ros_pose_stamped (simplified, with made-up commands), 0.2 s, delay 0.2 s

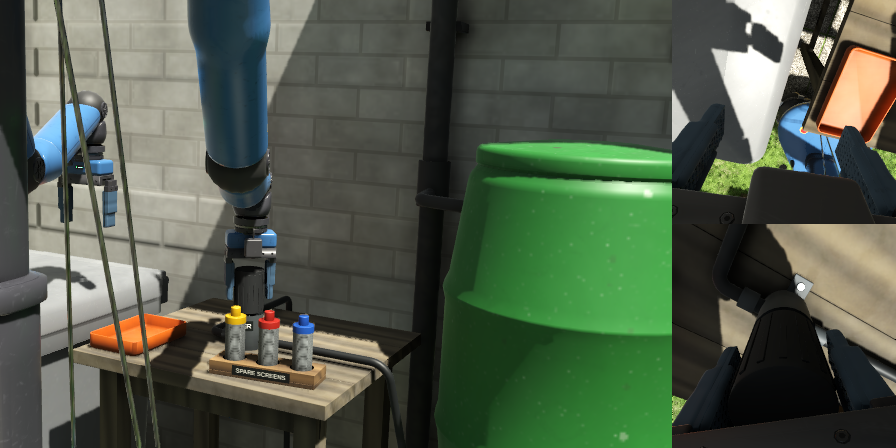R 585 -17 911, 0 0 -100, 56 -83 0, 67. L 547 336 1030, 0 0 -100, 0 -100 0, 94. Base. Camera -794 -678 1297, 93 33 -16, 34 -94 4
right_pose: {position: {x: 0.5849, y: -0.0168, z: 0.9107}, orientation: {x: -0.956, y: -0.293, z: 0.000, w: 0.001}}
right_gripper: {position: 0.0674}
left_pose: {position: {x: 0.5466, y: 0.3357, z: 1.0301}, orientation: {x: 1.000, y: 0.000, z: 0.000, w: 0.000}}
left_gripper: {position: 0.0940}
base: {forward: 0.0000, left: 0.0000, turn_left: 0.000}

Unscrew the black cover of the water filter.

right_pose: {position: {x: 0.5841, y: -0.0171, z: 0.9112}, orientation: {x: -0.952, y: -0.306, z: 0.000, w: 0.001}}
right_gripper: {position: 0.0274}
left_pose: {position: {x: 0.5465, y: 0.3357, z: 1.0302}, orientation: {x: 1.000, y: 0.000, z: 0.000, w: 0.000}}
base: {forward: 0.0001, left: 0.0000, turn_left: 0.000}
